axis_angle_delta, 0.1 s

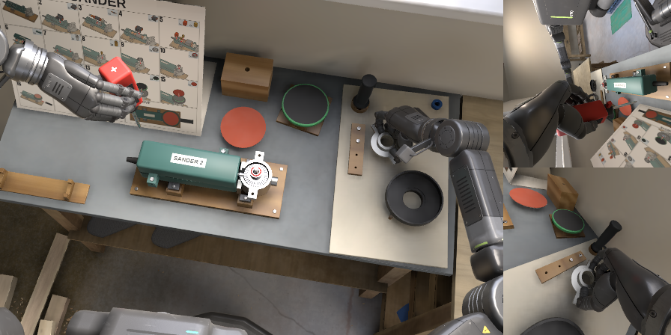R 600 -304 32, -10 14 -99, 83 55 0, 21, tips 17 21 107, 17 71 108, 6 44 64, -10 41 57, -22 41 52. L 496 207 283, 53 -49 -69, 69 72 2, 36, tips 15 -22 124, 21 -72 126, 3 -72 125, -12 -71 121, -27 -88 110. Base. Camera 72 -94 1143, 36 5 -93, 16 -99 0

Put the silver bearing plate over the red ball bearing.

right position: -2.3 4.5 2.1; rotation: 0.00 0.01 -1.00 5.5; gripper: 0.6; thumb: 0.1 0.9 -0.3; index: 0.2 -1.0 -0.3; middle: 0.0 0.1 -0.1; ring: 0.0 0.0 0.0; little: 0.0 0.0 0.0
left position: -0.1 0.0 0.1; rotation: -0.65 -0.75 0.17 0.1; gripper: 2.1; thumb: 0.2 -4.2 -1.7; index: -0.1 2.4 -0.7; middle: 0.1 1.2 -0.4; ring: 0.0 0.5 -0.1; little: 0.0 0.0 0.0
base: 0.0 0.0 0.0
